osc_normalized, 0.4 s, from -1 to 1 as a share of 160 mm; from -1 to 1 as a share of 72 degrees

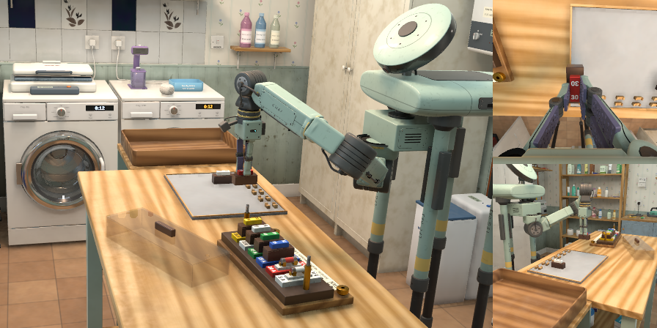R 628 -18 146, -1 -1 -100, 4 -100 1, 15. Base. Camera 1213 1740 708, -30 -91 -28, -95 30 6

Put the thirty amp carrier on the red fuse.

[0.048, 0.614, 0.078, -0.003, -0.002, 0.011, 0.86, 0.000, 0.000, 0.000]
